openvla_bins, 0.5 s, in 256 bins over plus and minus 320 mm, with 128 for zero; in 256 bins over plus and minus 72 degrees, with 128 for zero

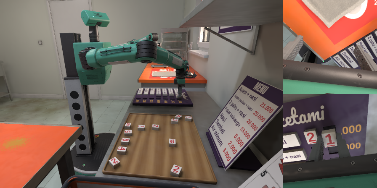R 274 3 1119, 2 95 32, -10 32 -94, 27. L 112 -314 1468, 1 95 31, 58 25 -78, 110. Base. Camera 424, -2 -95 -32

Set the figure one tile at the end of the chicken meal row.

128 130 128 128 128 128 0 128 128 128 128 128 128 255 128 128 128
